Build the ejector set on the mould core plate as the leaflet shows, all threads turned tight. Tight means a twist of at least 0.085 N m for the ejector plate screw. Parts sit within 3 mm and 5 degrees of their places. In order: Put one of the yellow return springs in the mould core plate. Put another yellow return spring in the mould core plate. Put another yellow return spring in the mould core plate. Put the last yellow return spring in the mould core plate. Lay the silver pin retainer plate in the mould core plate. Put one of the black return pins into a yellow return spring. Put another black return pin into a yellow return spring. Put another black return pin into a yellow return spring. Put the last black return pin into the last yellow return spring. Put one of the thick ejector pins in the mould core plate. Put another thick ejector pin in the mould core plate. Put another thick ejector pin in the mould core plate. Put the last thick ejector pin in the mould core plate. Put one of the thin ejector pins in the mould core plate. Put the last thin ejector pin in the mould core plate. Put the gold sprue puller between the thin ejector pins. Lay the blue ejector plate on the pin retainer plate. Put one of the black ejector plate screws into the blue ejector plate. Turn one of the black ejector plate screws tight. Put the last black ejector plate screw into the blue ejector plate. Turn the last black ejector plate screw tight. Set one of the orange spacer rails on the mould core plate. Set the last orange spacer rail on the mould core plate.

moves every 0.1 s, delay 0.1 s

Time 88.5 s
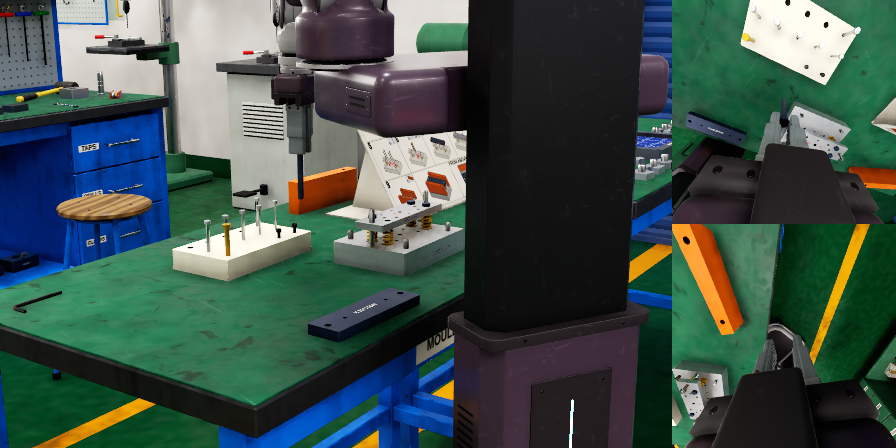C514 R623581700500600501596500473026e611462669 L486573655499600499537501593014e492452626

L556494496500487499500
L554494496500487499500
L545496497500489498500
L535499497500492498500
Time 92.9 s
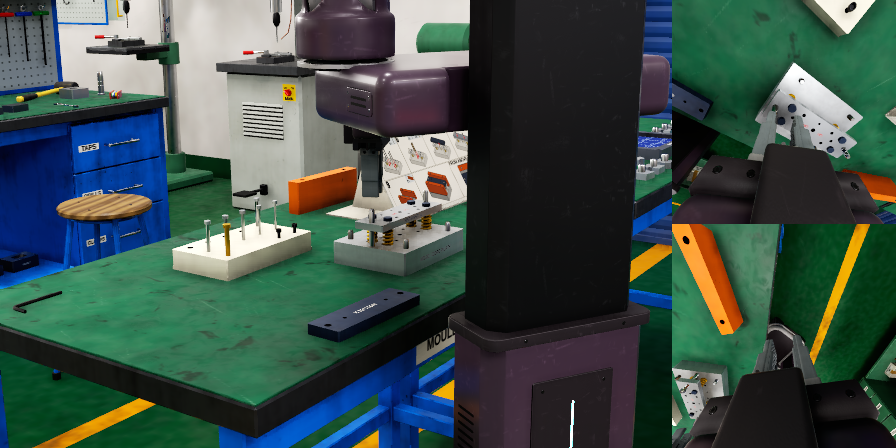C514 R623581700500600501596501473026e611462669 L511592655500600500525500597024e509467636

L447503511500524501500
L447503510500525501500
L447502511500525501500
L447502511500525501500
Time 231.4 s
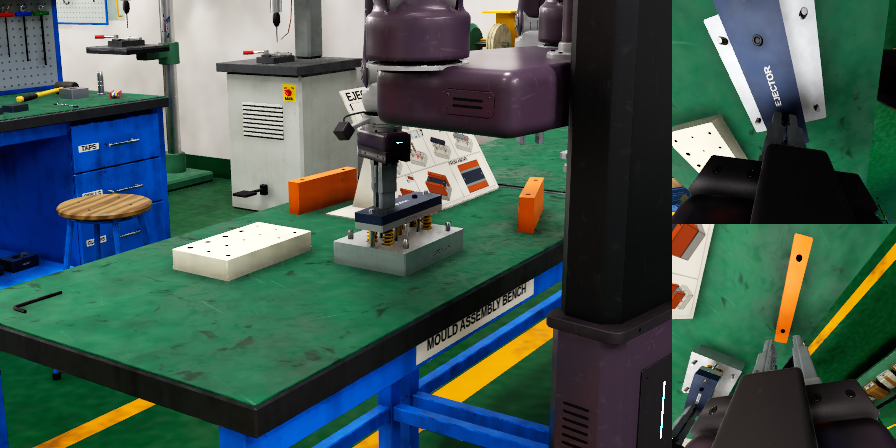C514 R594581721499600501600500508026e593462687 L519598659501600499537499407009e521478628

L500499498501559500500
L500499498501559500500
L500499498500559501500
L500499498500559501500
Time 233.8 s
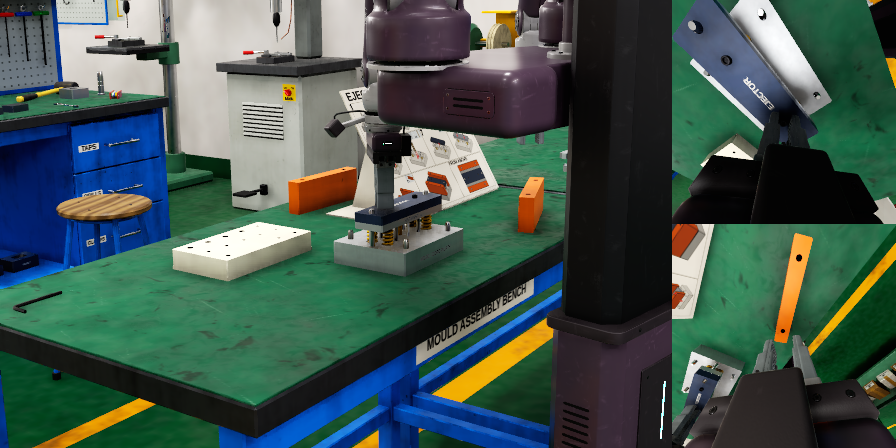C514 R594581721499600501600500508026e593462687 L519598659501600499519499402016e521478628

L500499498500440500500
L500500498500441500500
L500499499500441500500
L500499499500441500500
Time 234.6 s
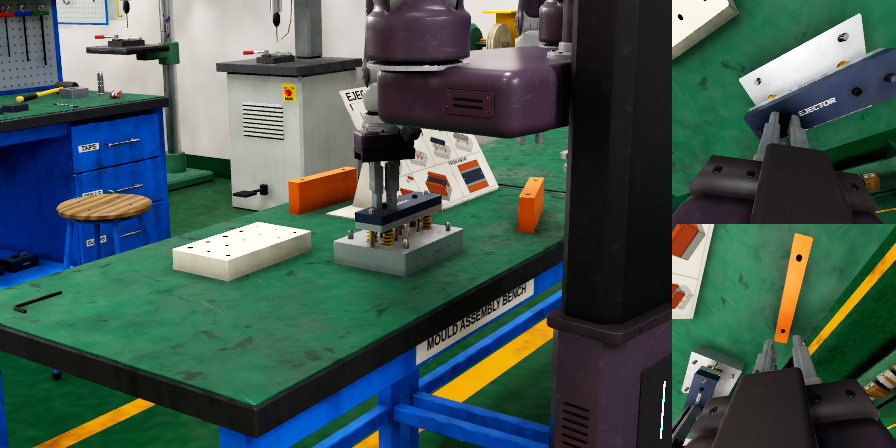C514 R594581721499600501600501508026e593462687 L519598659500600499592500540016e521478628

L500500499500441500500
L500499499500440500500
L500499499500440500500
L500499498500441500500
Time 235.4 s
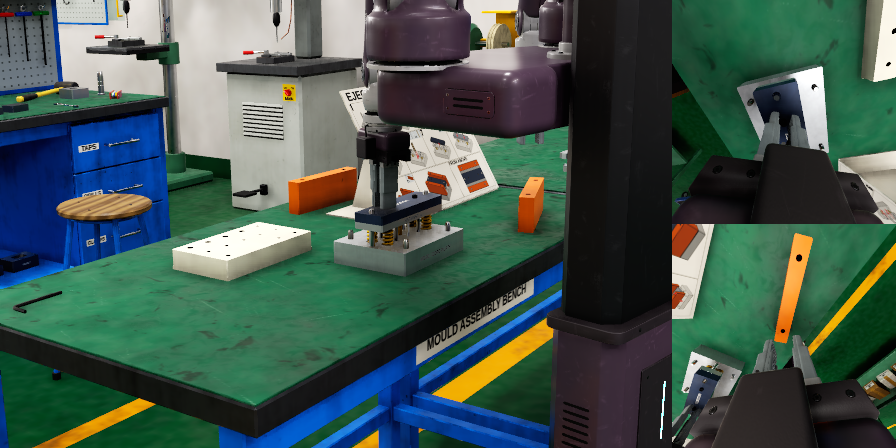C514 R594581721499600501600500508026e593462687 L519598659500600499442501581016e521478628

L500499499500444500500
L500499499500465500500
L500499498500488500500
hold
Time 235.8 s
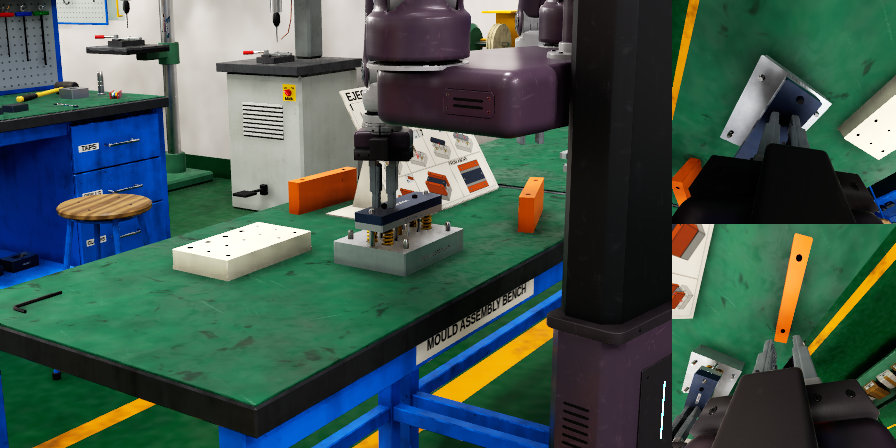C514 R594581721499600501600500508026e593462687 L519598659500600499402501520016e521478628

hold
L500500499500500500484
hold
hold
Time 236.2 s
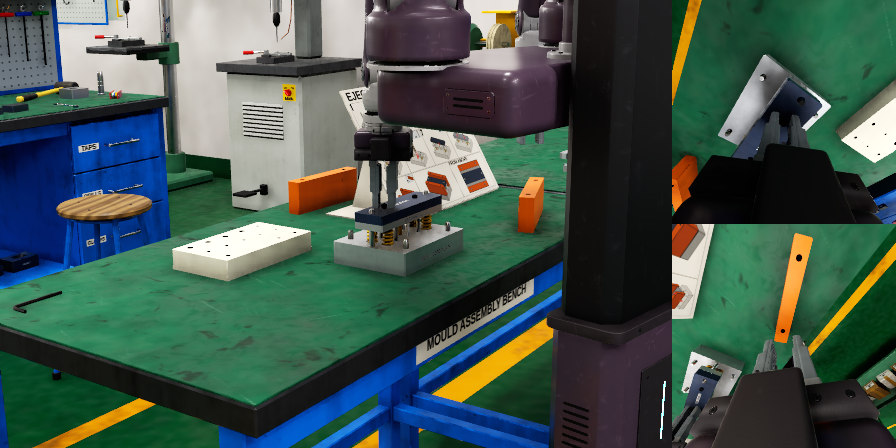C514 R594581720499600501600500508026e593462687 L519598659500600499402500519011e521478628

hold
L500499499501504500500
L500499499501525500500
L500499499500547500500
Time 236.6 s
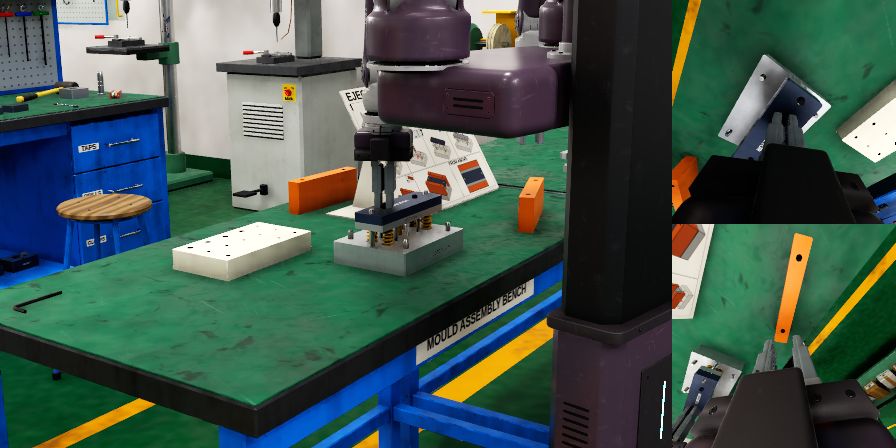C514 R594581720499600501600500508026e593462687 L519598659500600499402500521009e521478628

L500499499500557500500
L501499499500559500500
L501499499500559500500
L501499499500559500500
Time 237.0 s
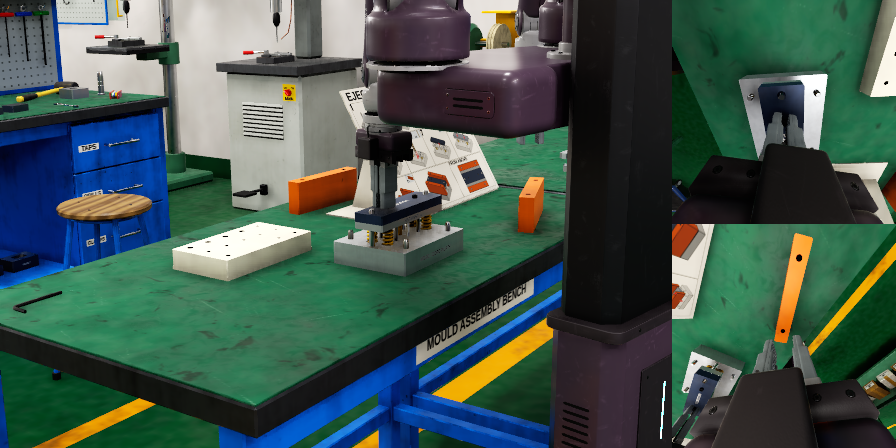C514 R594581721499600501600500508026e593462687 L519598659500600499446501584009e521478628

L501499498500559500500
L501499498500559500500
L500499498500559500500
L500499498500559499500
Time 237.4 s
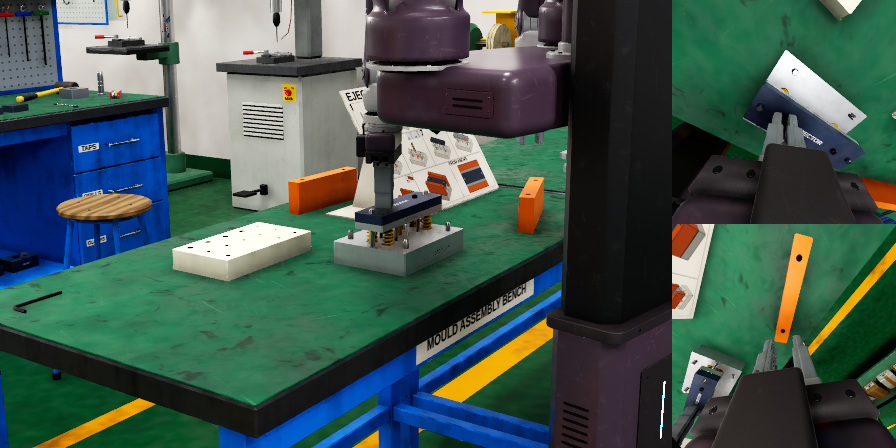C514 R594581721499600501600500508026e593462687 L519598659500600499531501595009e521478628

L500499498500559500500
L500499498500559500500
L500499498500559500500
L500499498500559500500
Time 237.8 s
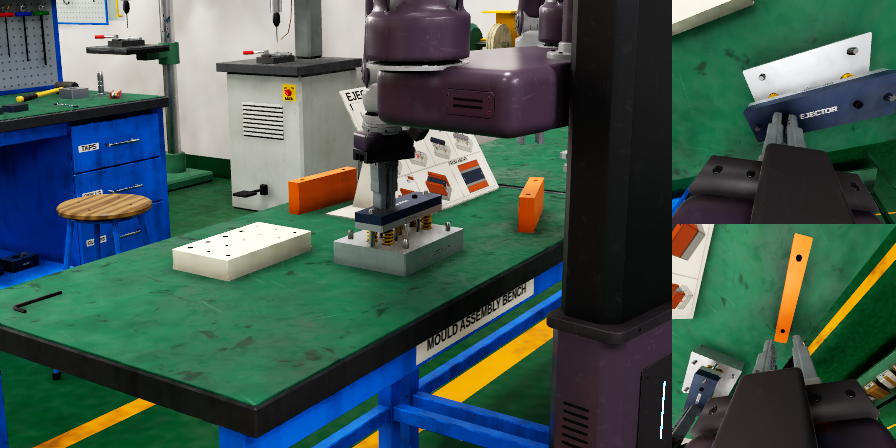C514 R594581721499600501600501508026e593462687 L519598659500600500593500536009e521478628

L500499498500560500500
L500499498500559501500
L500499498500559501500
L500499498500559500500
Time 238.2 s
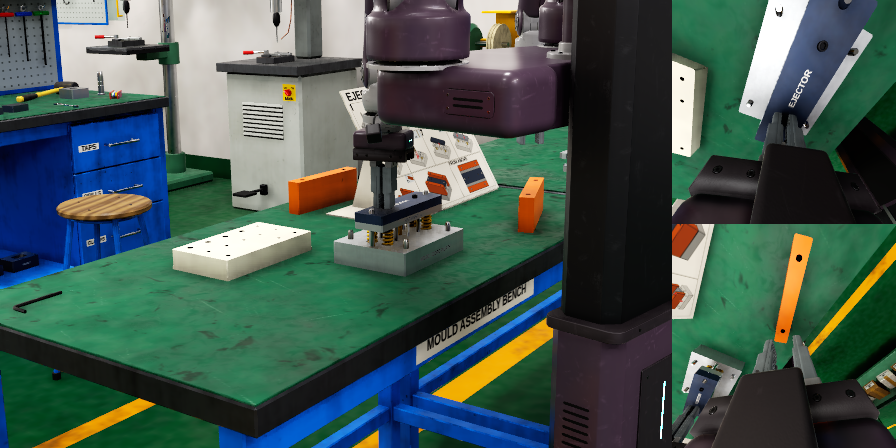C514 R594581721499600501600500508026e593462687 L519598659500600499587499450009e521478628

L500499498500559500500
L500499498500559500500
L500499498500559500500
L500500498501559500500
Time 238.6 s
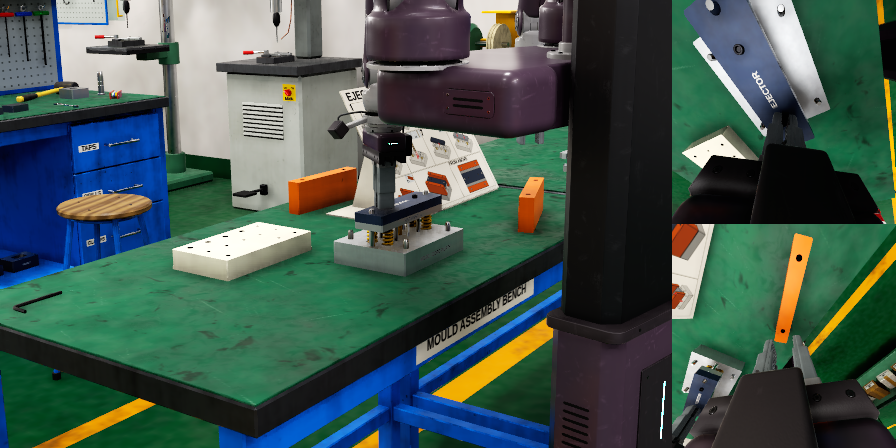C514 R594581721499600501600500508026e593462687 L519598659500600499516499401008e521478628

L500500498501559500500
L500500498500559500500
L500500498500559500500
L500500498500555500500
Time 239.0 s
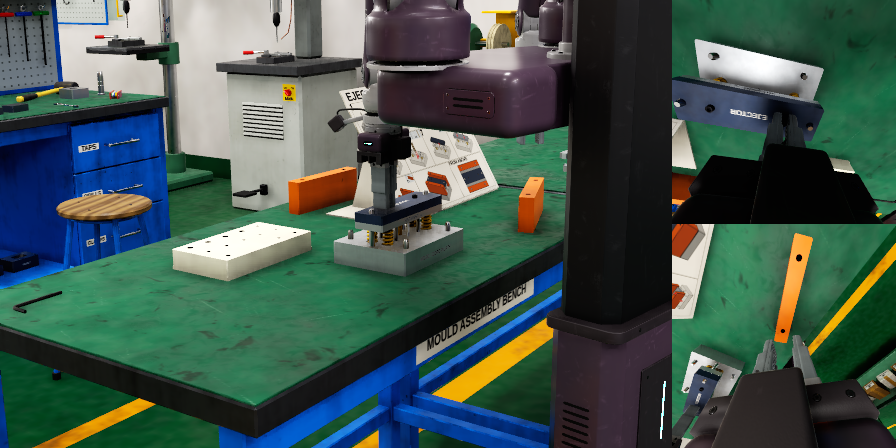C514 R594581720499600501600500508026e593462687 L519598659500600499434500425008e521478628

L500499498500535500500
hold
hold
hold
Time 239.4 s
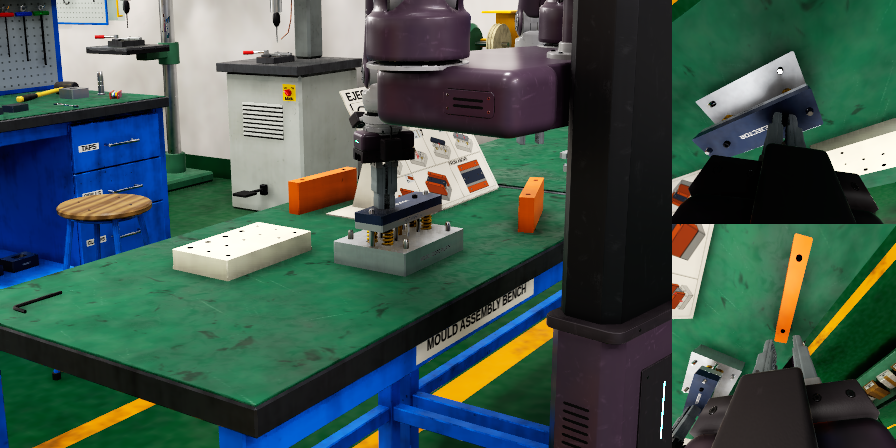C514 R594581721499600501600500508026e593462687 L519598659500600499405500469008e521478628

L500499499500500500510
L500499499500500500507
hold
hold
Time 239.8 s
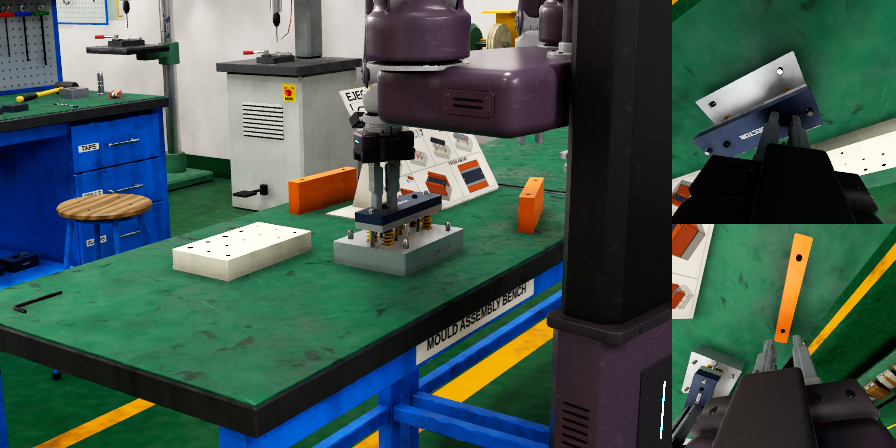C514 R594581720499600501600500508026e593462687 L519598659500600499405500469015e521478628

L500500499500487500500
L500500499500463500500
L500499498500446500500
L500499498500441500500
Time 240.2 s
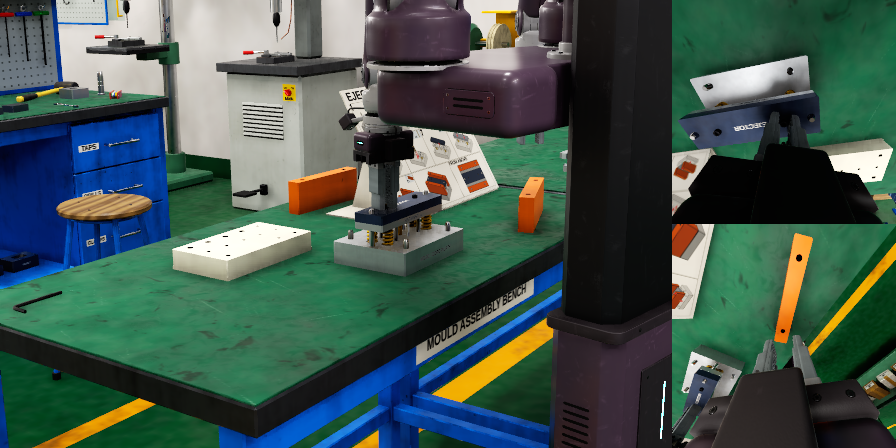C514 R594581721499600501600500508026e593462687 L519599659500600499422500438015e521478628

L500499499500441500500
L500499499500441500500
L500499499500441500500
L500499499500441500500
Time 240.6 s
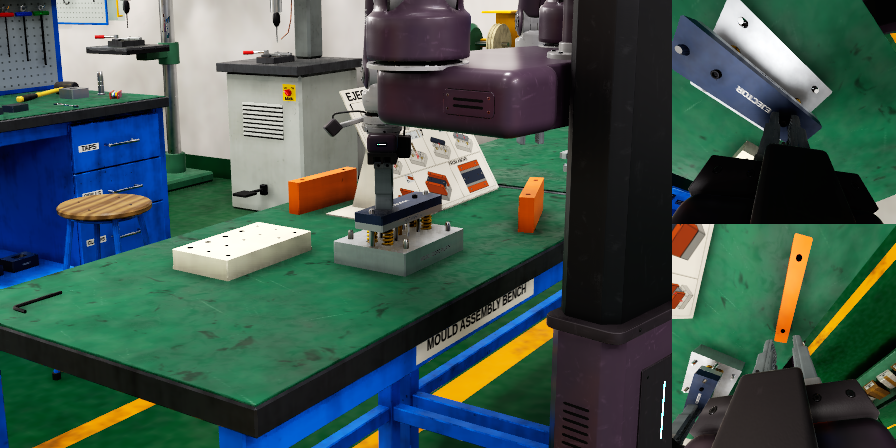C514 R594581720499600501600500508026e593462687 L519599659501600499499499400015e521478628

L500499498500441500500
L500499498500441500500
L500499498500441500500
L500499499500440500500
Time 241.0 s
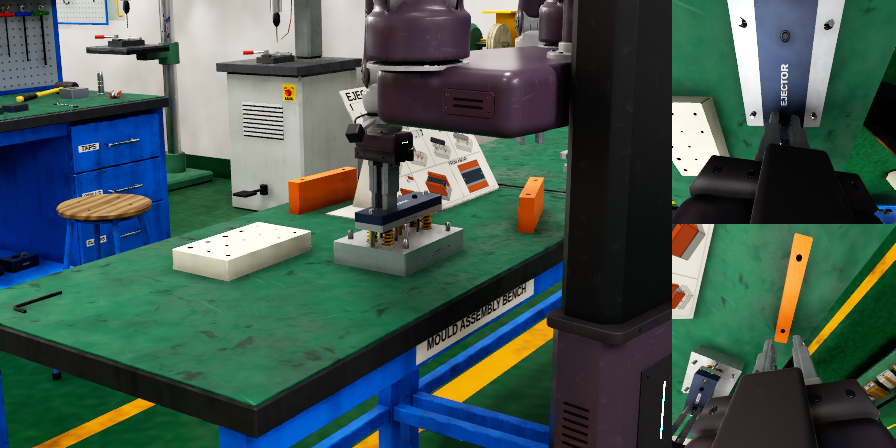C514 R594581720499600501600500508026e593462687 L519598659500600500577500436015e521478628

L500499499500440500500
L500500498500441499500
L500500498500441499500
L500499498500441500500
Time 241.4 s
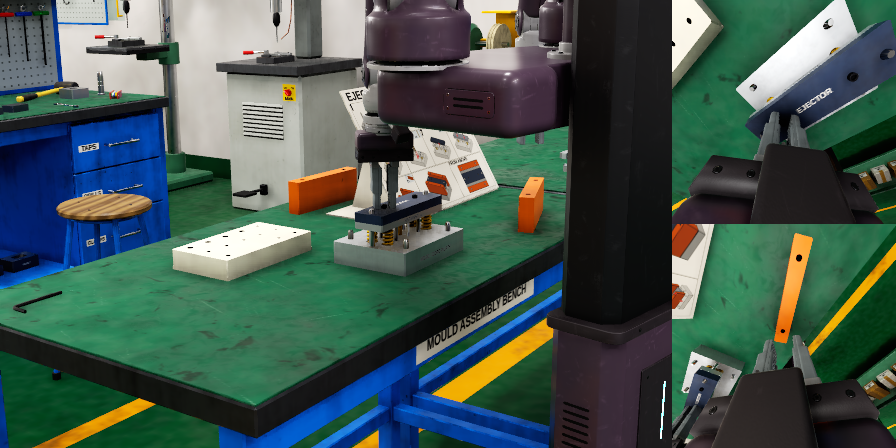C514 R594581721499600501600501508026e593462687 L519599659500600500598500520015e521478628

L500499499500441500500
L500499499500440500500
L500499499500440500500
L500499499500441499500
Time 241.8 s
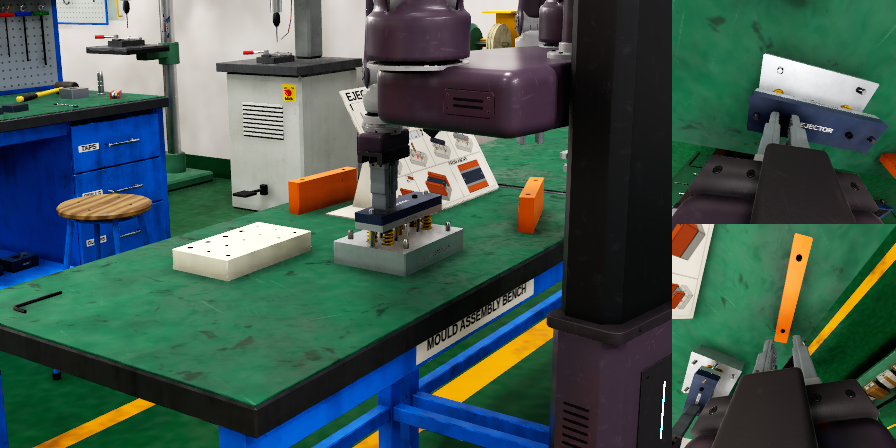C514 R594581720499600501600501508026e593462687 L519599659500600499545501589015e521478629

L500499498500441499500
L500499498500441500500
L500499499500441500500
L500499499500441500500
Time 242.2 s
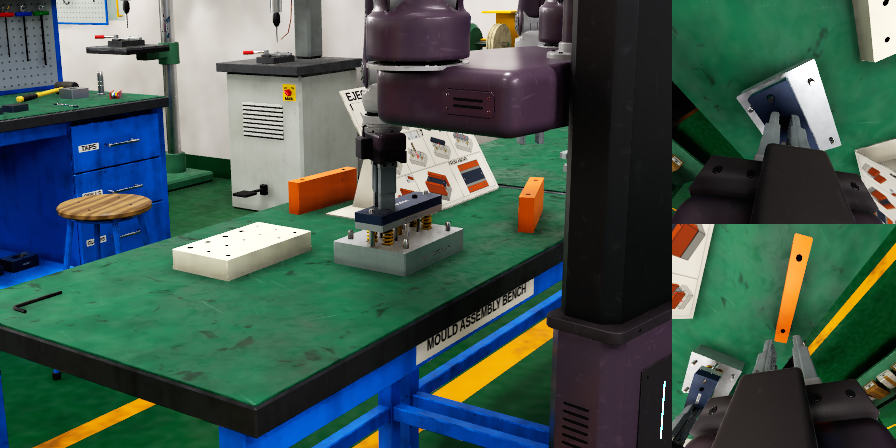C514 R594581720499600501600500508026e593462687 L519599659501600499460501591015e521478629

L500499499500441500500
L500500498500441500500
L500499498500454501500
L500499499500477501500
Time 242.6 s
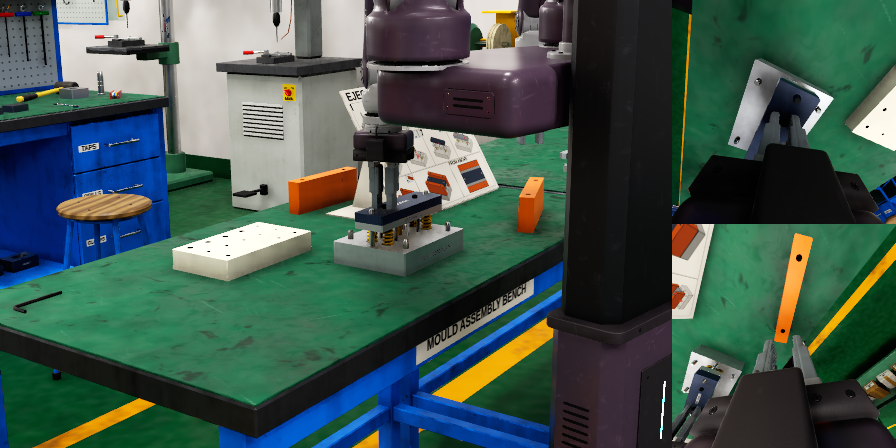C514 R594581721499600501600500508026e593462687 L519599658501600499404501528015e520478629

hold
hold
hold
L500499498501501500485
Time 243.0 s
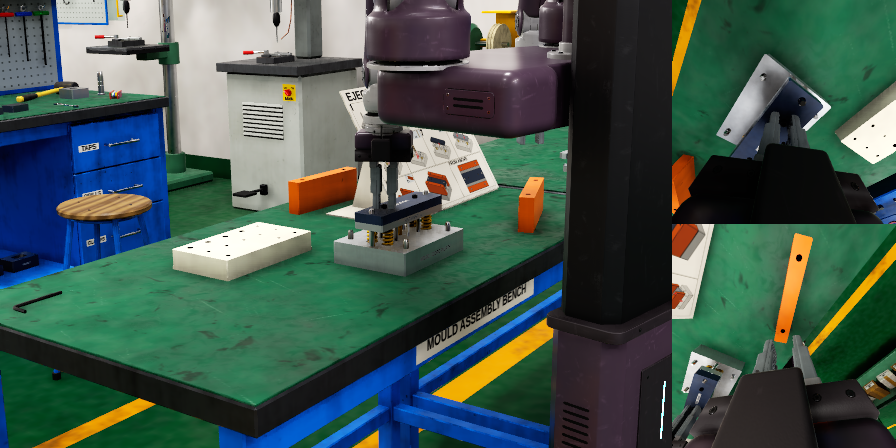C514 R594581721499600501600501508026e593462687 L519599659500600499401500517015e521478629

hold
L500499498500500500500
hold
L500499498500513500500
L500499498500537500500
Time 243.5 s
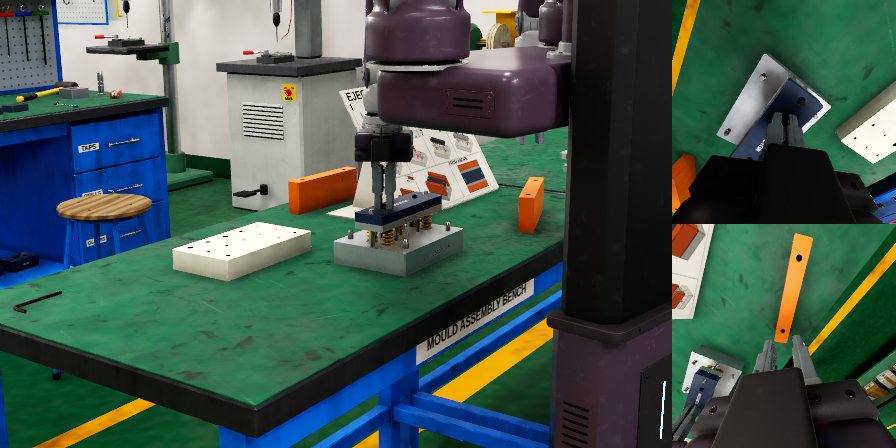C514 R594581721499600501600500508026e593462687 L519599659500600500402500518009e521478629

L500499498500554500500
L500499498500559500500
L500499498500559500500
L500499498500559500500
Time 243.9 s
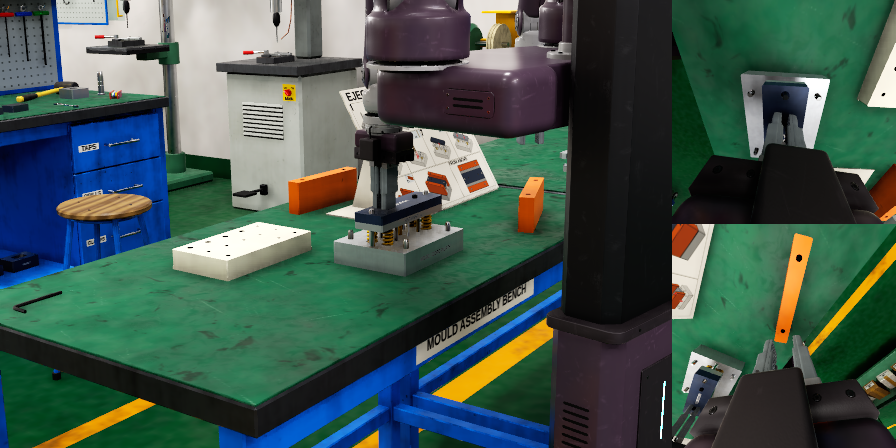C514 R594581721499600501600500508026e593462687 L519599659500600500436500577009e521478629

L500499498500559500500
L500499498500559500500
L500499498500559500500
L500499498500560500500
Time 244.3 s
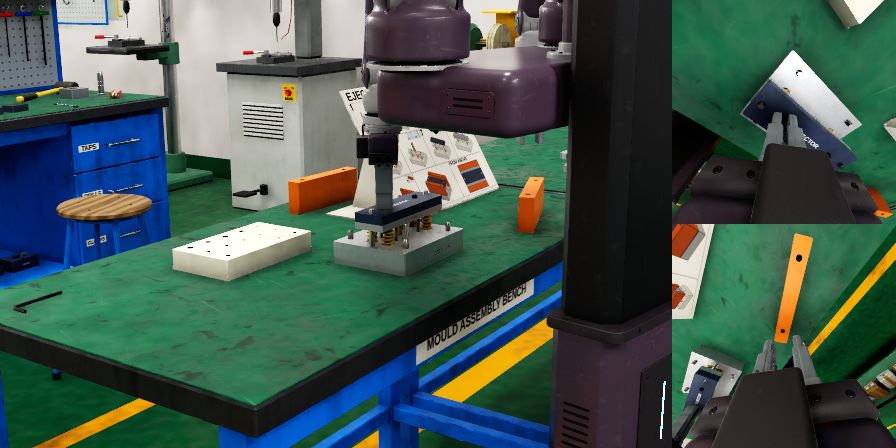C514 R594581721499600501600500508026e593462687 L519599659500600500519500598009e521478629

L500499498500560500500
L500499498500559500500
L500499498500559500500
L500499498500560500500
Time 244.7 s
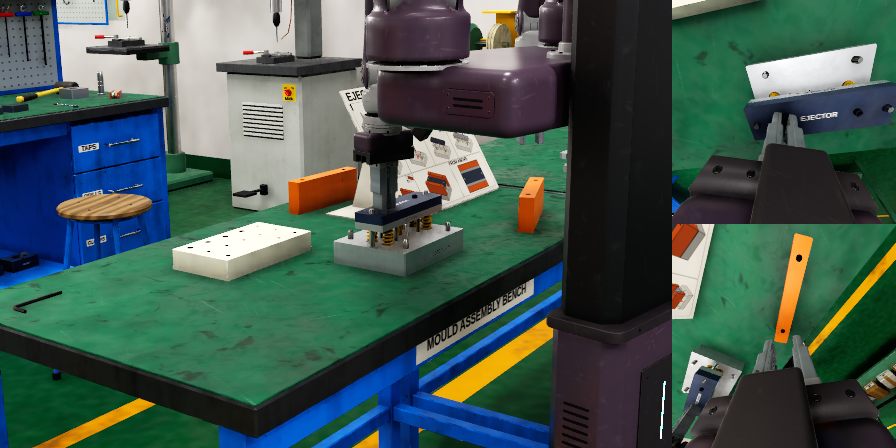C514 R594581721499600501600500508026e593462687 L519599659501600499589500547009e521478629

L500499498500560500500
L500499498501559500500
L500499498501559500500
L500499498500559501500
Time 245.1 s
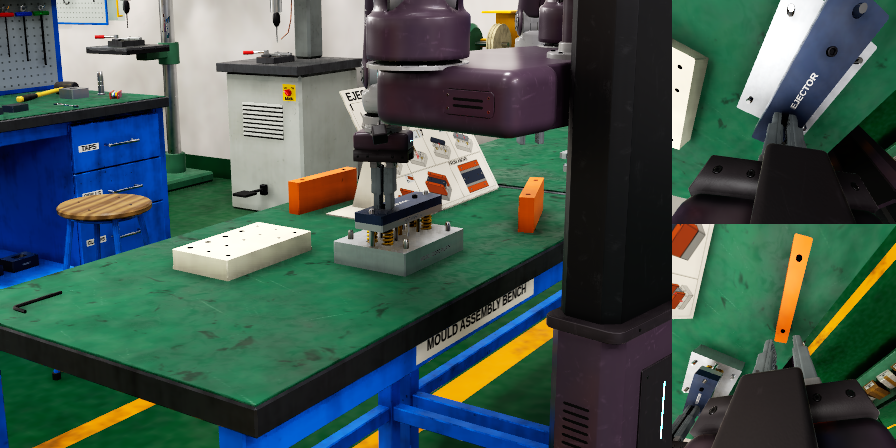C514 R594581721499600501600500508026e593462687 L519599659501600500592499460009e520478628

L500499498500560501500
L500499498500560500500
L500499498500559500500
L500499498501559500500
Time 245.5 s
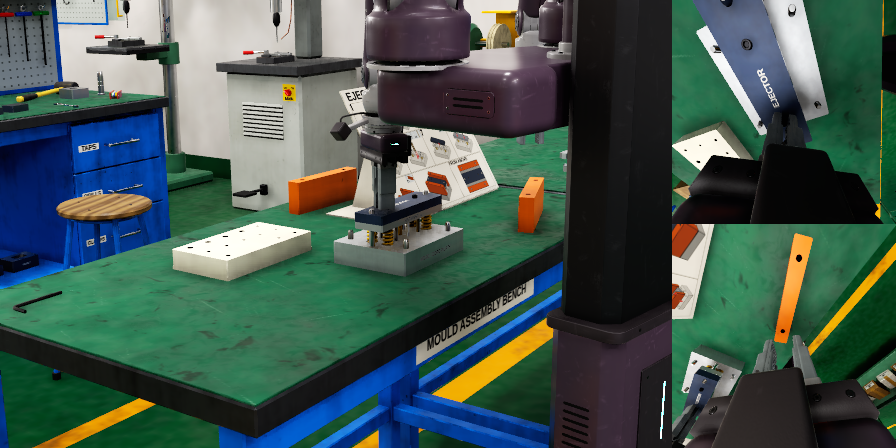C514 R594581721499600501600501508026e593462687 L519599659501600499526499403009e521478628

L500499498501560500500
L500499498500560500500
L500499498500559501500
L500499498501559500500
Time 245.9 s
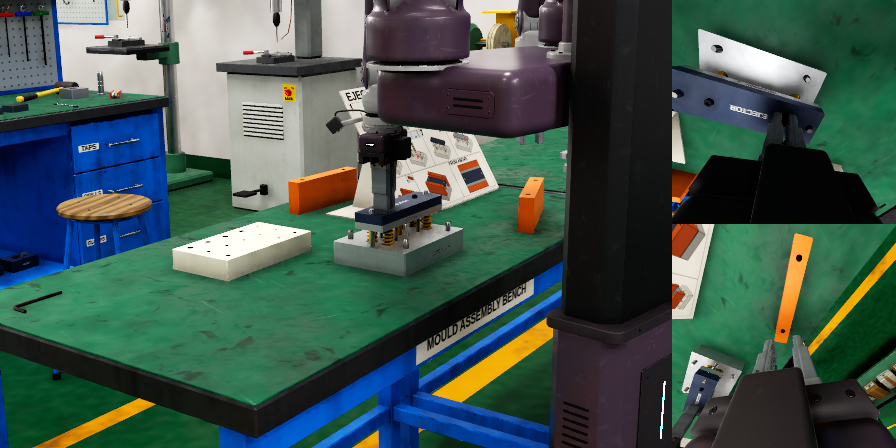C514 R594581721499600501600500508026e593462687 L519599659501600499441500419009e521478628

L500499498500546500500
L500499498500523500500
hold
hold
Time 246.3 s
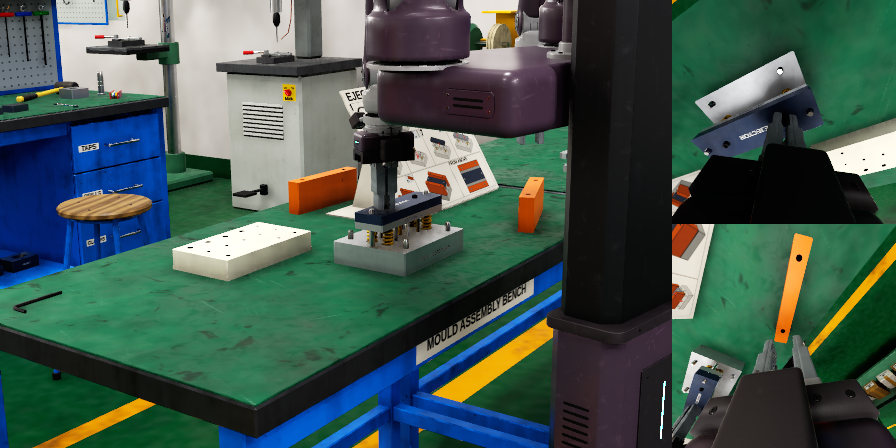C514 R594581721499600501600500508026e593462687 L519599659500600499404500471009e521478628

hold
L500499498500499500510
L500499498500499500507
hold
